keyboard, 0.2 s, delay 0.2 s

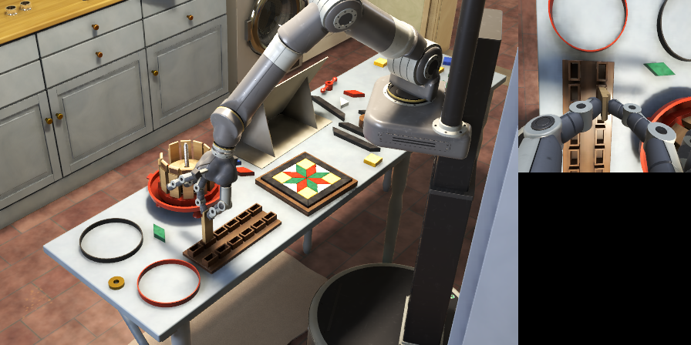R -131 1228 1542, -24 96 -13, -72 -8 68, 4, tips 0 -15 176, 30 124 157, 0 12 179, -30 121 161. Base. Camera 2147, 0 58 81, 100 -1 0

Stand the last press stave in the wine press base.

> a4 r37 w5 x4 index 0 -5 4 middle 0 -1 0 ring 0 -5 3
